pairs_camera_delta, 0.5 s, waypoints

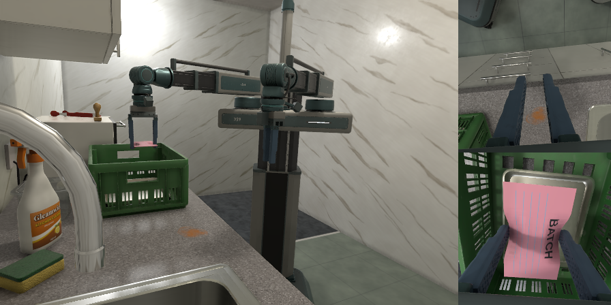R -301 -26 1020, -2 99 17, -91 5 -41, 66. L 118 17 852, -4 99 17, 41 17 -90, 22. Camera 359, 3 -98 -17

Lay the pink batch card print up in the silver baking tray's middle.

R: position x=-53 y=-8 z=+35 rotation rx=+0.2 ry=+0.0 rz=+0.3 grip=-1 | L: position x=+0 y=+0 z=+0
